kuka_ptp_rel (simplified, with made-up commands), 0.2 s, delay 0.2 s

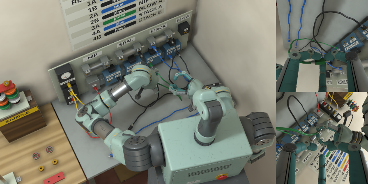R joints 2 15 -15 133 64 -66 -10, 441 -26 283, 62 75 -22, 3 26 97, 29, tips 0 -22 132, 19 11 132, -19 11 132. L joints 52 29 -59 116 82 -106 -2, 499 50 223, 35 -32 -88, 31 93 -22, 13, tips 0 15 130, 12 -4 131, -15 -6 130. Torso joints 510. Base. Camera -428 312 1761, 50 -10 -86, -21 -98 -1

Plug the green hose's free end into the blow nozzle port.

R: PTP_REL {A1 -2.75, A2 -0.20, A3 1.27, A4 -0.42, A5 4.34, A6 4.28, A7 -2.43}
R: GRIP(29.3)
L: PTP_REL {A1 -0.18, A2 0.15, A3 0.24, A4 0.13, A5 -0.17, A6 0.40, A7 -0.59}
L: GRIP(0.0)
